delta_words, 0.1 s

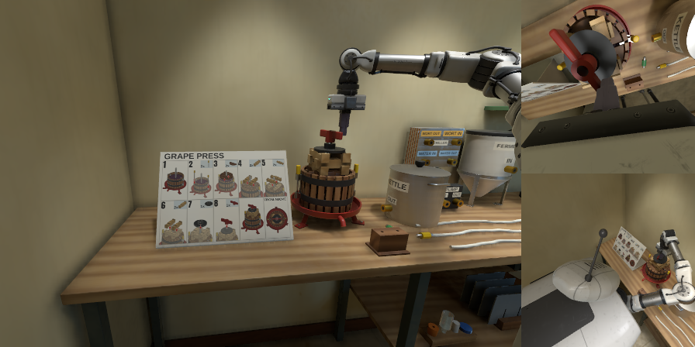R 282 74 828, 0 100 1, 100 0 3, 0. Base. Camera 407, 0 26 97, 100 -1 0

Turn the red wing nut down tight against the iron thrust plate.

R left 43 down 1 near 10 tipaway 0 B500500500
